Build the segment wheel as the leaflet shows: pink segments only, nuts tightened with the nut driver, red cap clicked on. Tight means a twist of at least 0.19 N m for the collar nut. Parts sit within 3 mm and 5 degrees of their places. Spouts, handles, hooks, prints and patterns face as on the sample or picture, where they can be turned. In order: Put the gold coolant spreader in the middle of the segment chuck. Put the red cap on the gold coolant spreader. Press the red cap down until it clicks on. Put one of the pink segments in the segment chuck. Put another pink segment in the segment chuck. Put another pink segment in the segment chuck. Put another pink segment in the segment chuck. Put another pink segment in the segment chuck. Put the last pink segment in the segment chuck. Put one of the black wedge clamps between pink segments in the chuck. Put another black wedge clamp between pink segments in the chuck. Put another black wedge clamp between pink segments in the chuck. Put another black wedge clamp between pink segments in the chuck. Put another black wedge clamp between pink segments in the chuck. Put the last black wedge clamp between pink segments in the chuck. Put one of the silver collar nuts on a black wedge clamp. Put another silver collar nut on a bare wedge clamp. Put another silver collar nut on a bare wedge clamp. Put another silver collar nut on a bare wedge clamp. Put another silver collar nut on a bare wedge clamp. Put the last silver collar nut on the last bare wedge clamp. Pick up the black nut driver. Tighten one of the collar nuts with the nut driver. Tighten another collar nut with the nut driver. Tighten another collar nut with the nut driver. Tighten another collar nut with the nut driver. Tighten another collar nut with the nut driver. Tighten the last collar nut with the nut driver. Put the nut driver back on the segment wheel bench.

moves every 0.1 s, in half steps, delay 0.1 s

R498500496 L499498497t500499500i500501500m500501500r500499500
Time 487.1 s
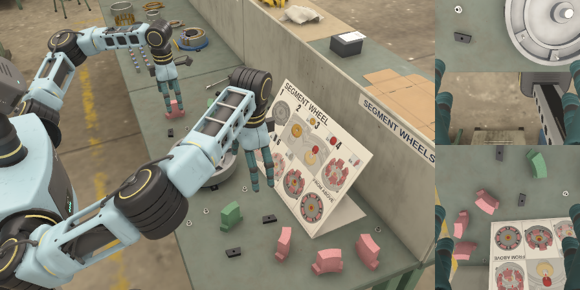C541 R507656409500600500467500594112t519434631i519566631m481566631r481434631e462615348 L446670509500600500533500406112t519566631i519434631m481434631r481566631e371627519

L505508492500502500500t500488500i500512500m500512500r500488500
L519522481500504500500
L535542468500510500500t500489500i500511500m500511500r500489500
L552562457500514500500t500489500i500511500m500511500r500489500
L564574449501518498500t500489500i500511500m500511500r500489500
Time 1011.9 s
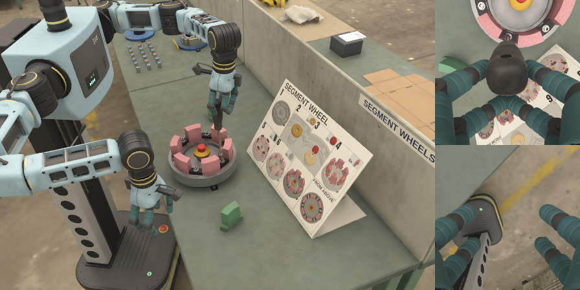C541 R447681393501600500461500408058t519463631i519537631m481536631r481464631e372621375 L491658471493600502529500596025t519520631i519479631m481495626r481505626e455614535

L494498530500340500500i503538479e517506560
L488498530500340500500i503538479e517504558
L482498526498338500500i503538479e515504560
L478498522498338500500i503538479e511502554
L474498518498338502500i503538479
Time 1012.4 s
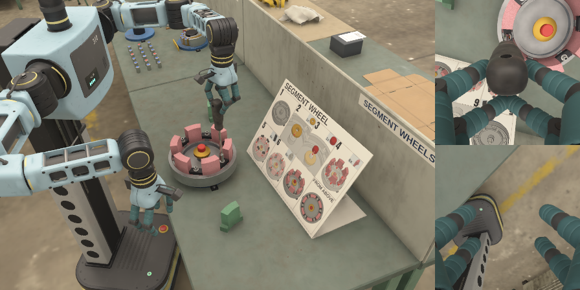C541 R447681393501600500461500408058t519463631i519537631m481536631r481464631e372621375 L489658476496600495429500570025t519520631i519479631m481495626r481505626e459614546

L470498512498338502500i503538479
L470498508498338502500i503538479
L470498502500338500500i503538479e500490512
L472498496500338502500i503538479
L474498490500338500500i503538479
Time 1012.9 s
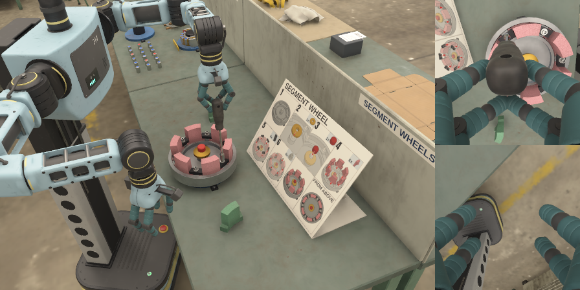C541 R447681393501600500461500408058t519463631i519537631m481536631r481464631e372621375 L485658477503600493405500470025t519520631i519479631m481495626r481505626e460614553

L476498484498338500500i503538479
L482498480498340500500i503538479e494486468
L486498478500348500500i503538479
L492498484500386500500i503538479
Li503538479
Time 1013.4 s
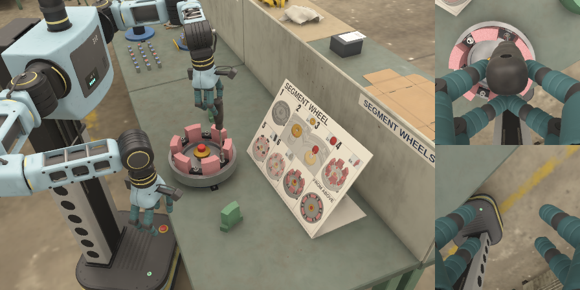C541 R447681393501600500461500408058t519463631i519537631m481536631r481464631e372621375 L481658474507600499479500402025t519520631i519479631m481495626r481505626e459612549

Li503538479
Li503538479
Li503538479
Li503538479
L498498504500502498500i503538479
L498502506500516498500i503538479
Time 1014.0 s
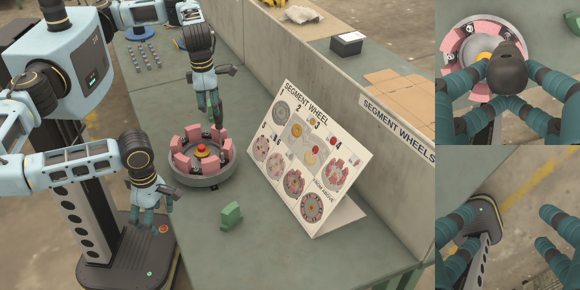C541 R447681393501600500461500408058t519463631i519537631m481536631r481464631e372621375 L481658473507600500499500400025t519520631i519479631m481495626r481505626e458611547

L498506510500538500500i503538479
L502506516500580500500i503538479
L506502522500618500500i503538479
L512502526500646500500i503538479e506512530
L516502526500660500500i503538479e504508530
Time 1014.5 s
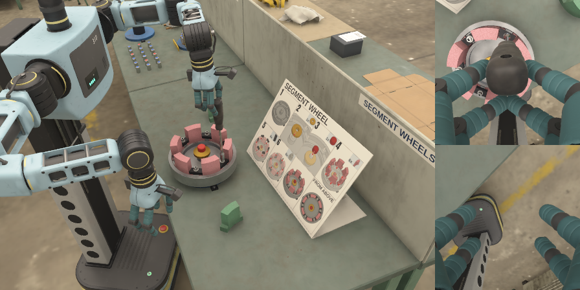C541 R447681393501600500461500408058t519463631i519537631m481536631r481464631e372621375 L481658474507600498466500406025t519520631i519479631m481495626r481505626e459613550

L522502522500664500500i503538479
L524502516500666500500i503538479
L526502508500666500500i503538479
L528502502500668500500i503538479
L526502496500668500500i503538479e496500462
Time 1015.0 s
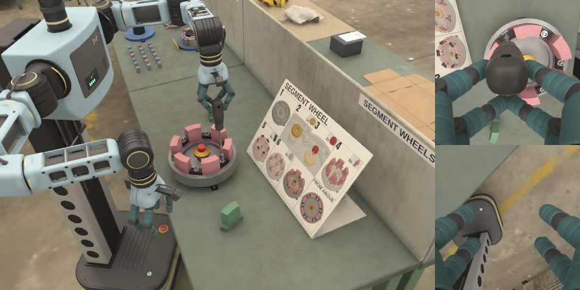C541 R447681393501600500461500408058t519463631i519537631m481536631r481464631e372621375 L485658477501600492401500486025t519520631i519479631m481495626r481505626e460615553

L524502490500668500500i503538479
L520502484500666500500i503538479
L516502480500666500500i503538478
L510500476500666498500i503538478
L502498474500668498500i503538479
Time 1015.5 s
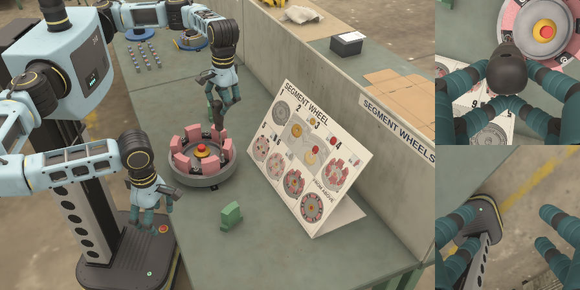C541 R447681393501600500461500408058t519463631i519537631m481536631r481464631e372621375 L490659475493600496444500583025t519520631i519479631m481495626r481505626e458615545

L496498474500668498500i503538479e475490438
L490498476500668500500i503538478e475488444
L484498478500668500500i503538478e480488456
L480498480500668500500i503538478
L474498484500666500500i503538478
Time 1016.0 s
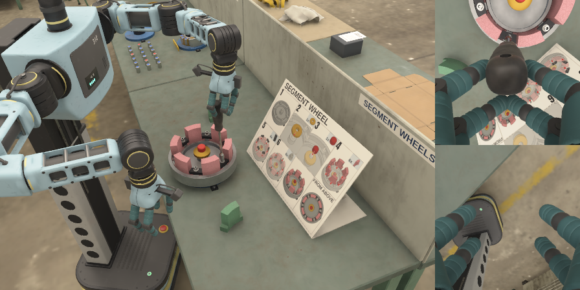C541 R447681393501600500461500408058t519463631i519537631m481536631r481464631e372621375 L490659470494600504551500586025t519520631i519479631m481495626r481505626e454614533

L470498490500666500500i503538478
L468498498500666502500i503538478e504498516
L468498504500666502500i503538478e510500524
L470498512500666502500i503538478e514498534
L472498516500666502500i503538478e514500544
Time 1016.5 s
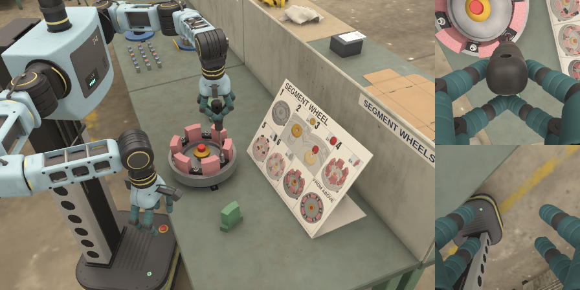C541 R447681393501600500461500408058t519463631i519537631m481536631r481464631e372621375 L485659468501600508600500492025t519520631i519479631m481495626r481505626e455613534

L476498522500666500500i503538478e516498548
L480498524500658500500i503538478e514498548
L484498520500616500500i503538478e510498536
L490498514500568500500i503538478e506498518
Li503538478
